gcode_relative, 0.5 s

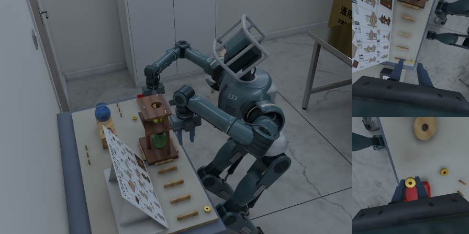R 394 -324 100, 0 0 -100, 100 5 0, 25. L 401 240 315, 0 1 -100, -100 -2 0, 36. Base. Camera 717 1250 1252, -21 -76 -61, -95 30 -5

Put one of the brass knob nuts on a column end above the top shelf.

T1 G91 G1 X16.4 Y57.8 Z95.3 A-0.1 B-0.2 C10.4 S20.6
T2 G91 G1 X0.2 Y-0.1 Z-0.8
